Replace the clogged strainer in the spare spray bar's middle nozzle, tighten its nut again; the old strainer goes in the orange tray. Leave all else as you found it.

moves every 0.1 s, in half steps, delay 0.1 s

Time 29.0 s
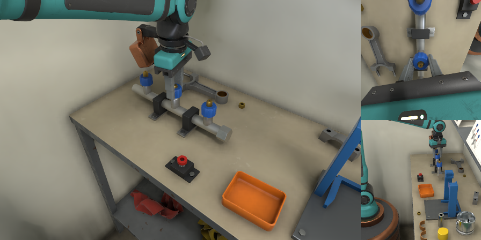C541 R498596388500600500466500406036

hold
hold
hold
R501486498
R501472498
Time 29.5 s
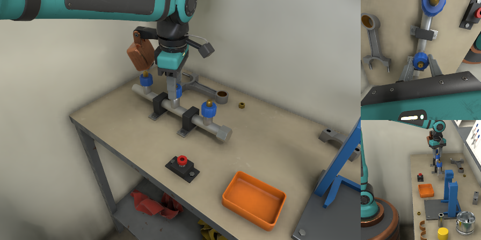C541 R498596388500600500474500404036

R499452497
R497440497
R486436485500504500500
R473446467500510500500
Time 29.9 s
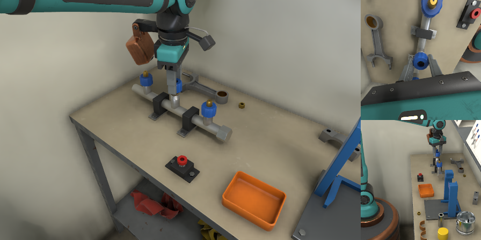C541 R498590388500600500474500404036

R452478438500516500500
R436514418500518500500
R430554411500520500500
R433582414500522500500
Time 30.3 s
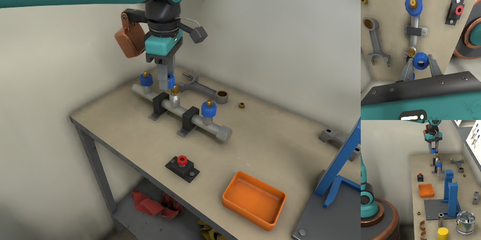C541 R490586379500600500466500406036

R443604429499522502500
R453616441499522502500
R468610459499518502500
R480598474500516500500
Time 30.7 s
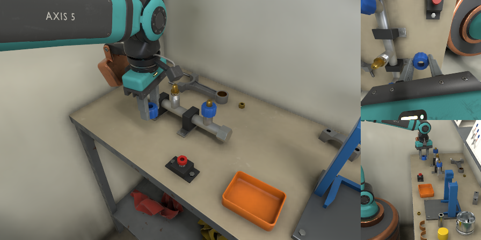C541 R481603368500600500455500411036

R490578486
R494560492
R497542497
R499528497
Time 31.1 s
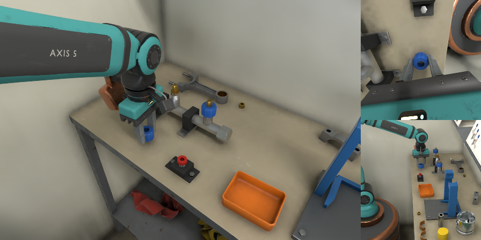C541 R479615366500600500450500414036

hold
hold
R499500497
hold
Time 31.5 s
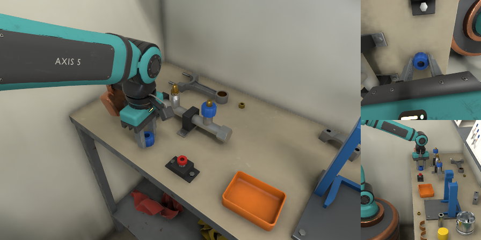C541 R479619366500600500450500414036

hold
R498500499500500500516
hold
hold
hold
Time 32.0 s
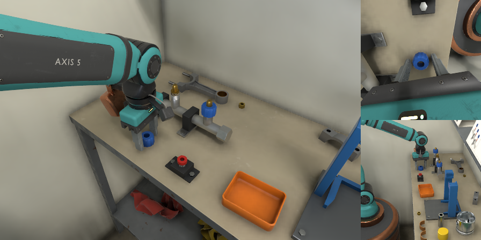C541 R479619366500600500450500414052

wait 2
R501474498
R501450498500500500497
R502418501
R503400503
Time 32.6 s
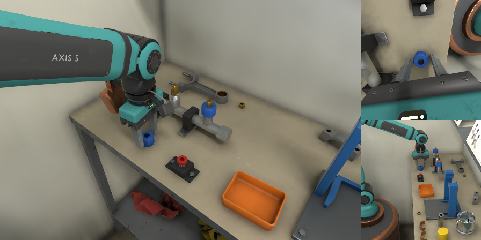C541 R479615366500600500450500414049

R512386515
R520380526
R538386548
R551402565
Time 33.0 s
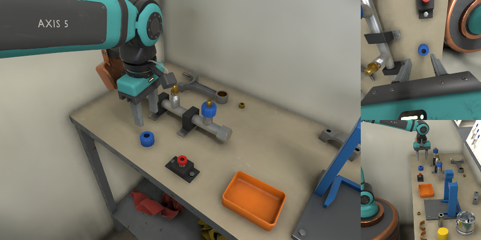C541 R481597368500600500450500414049

R566430583
R573458592
R569488586
R555512571
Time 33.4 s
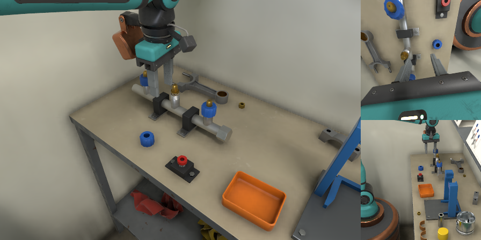C541 R492586381500600500450500414049

R536530542
R516536521
R504532506
R500522500
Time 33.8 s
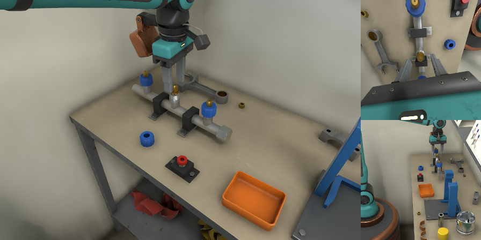C541 R498590388500600500450500414049

hold
hold
hold
hold
R499498497500500500460
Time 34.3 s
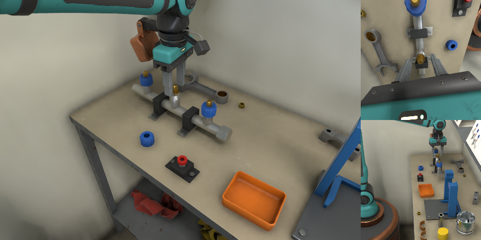C541 R498593388500600500450500414049

R499498497500500500460
R499498497500500500460
R498498499500500500476
hold
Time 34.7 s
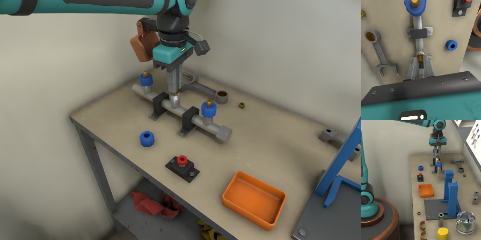C541 R498593388500600500450500414013

hold
hold
R501498498
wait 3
R498484499
R495472496
R477464487
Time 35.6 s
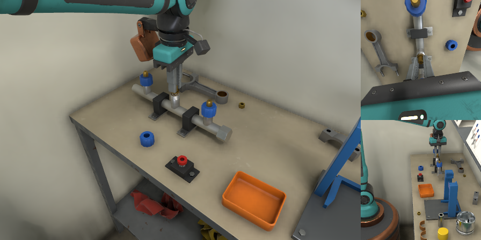C541 R498592388500600500450500414013

R456470476
R424488462
R400510452
R388534445
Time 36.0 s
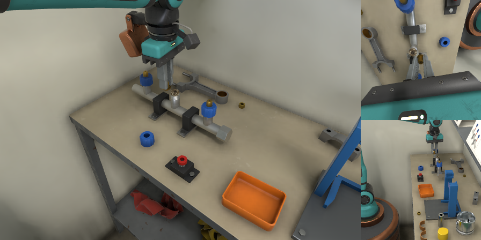C541 R490588385500600500450500414013

R386556444
R395576448
R408590454
R432592465
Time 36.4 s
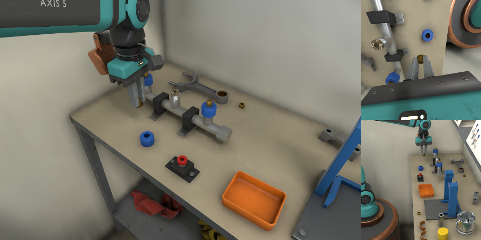C541 R473597377500600500450500414013

R456586476
R477572487
R491558495
R497542497
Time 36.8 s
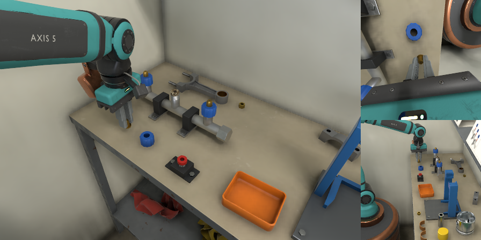C541 R465612373500600500450500414013

R501528498
R499514497
hold
hold
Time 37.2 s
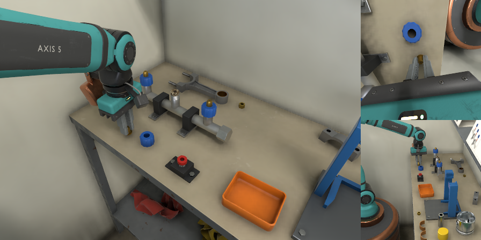C541 R465616373500600500450500414013

R500500500500502500523
hold
hold
hold
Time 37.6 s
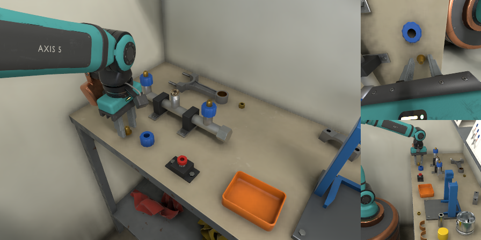C541 R465616373500600500449500414036

hold
hold
R499480497503498499506
R501460498
R504430499
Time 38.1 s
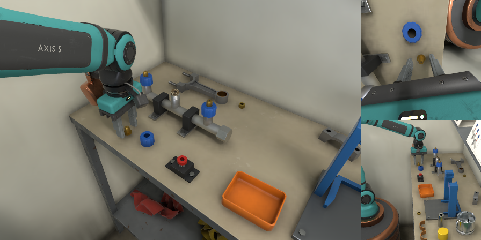C541 R465614373500600500450500414042

R513410505500500500500
R534398517
R558398527
R583414540
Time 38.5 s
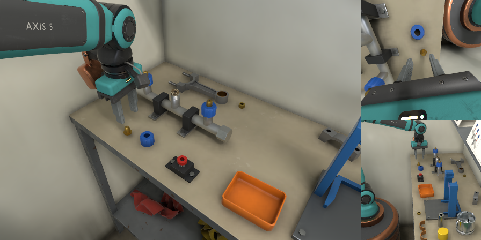C541 R468602374500600501450501414042

R602434547
R615458554
R617476554
R604496548
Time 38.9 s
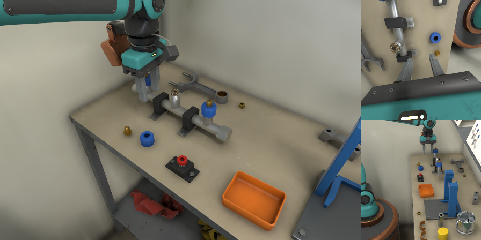C541 R484591382500600500450500414042

R584512538
R553522523
R526526511
R508520503
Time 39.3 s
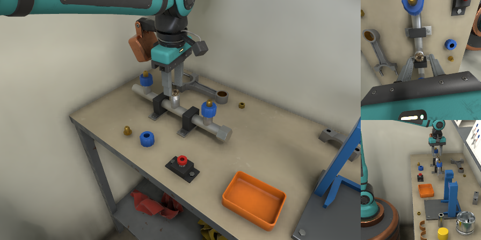C541 R497593388500600500450500414042

R500514500
hold
hold
R499500497
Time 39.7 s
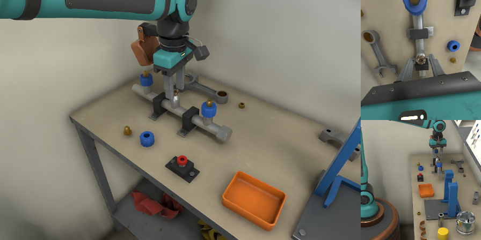C541 R498596388500600500450500414042

hold
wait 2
R498498499500500500460
R498498499500500500460
R498498499500500500468
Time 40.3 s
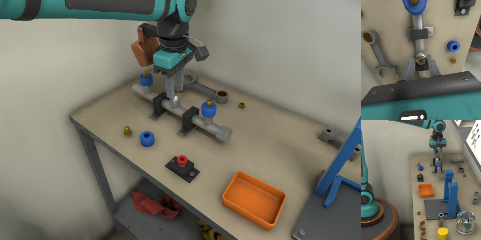C541 R498596388500600500450500414022

hold
R501498498
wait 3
R499482497
R498464499
R498442499
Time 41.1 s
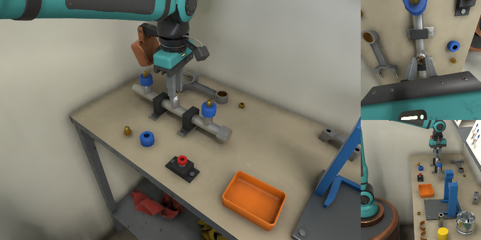C541 R498595388500600500450500414021

R502430494
R513436475
R531452448
R551470416
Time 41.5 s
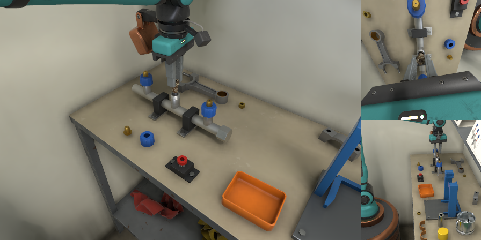C541 R499585387500600500450500414021

R566482392
R575492378
R577496373
R578502371
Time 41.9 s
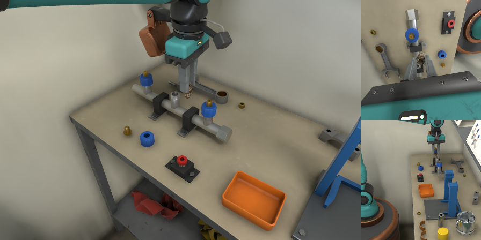C541 R507582373499600501450501414021

R578506371
R580510371
R580516371
R580524371
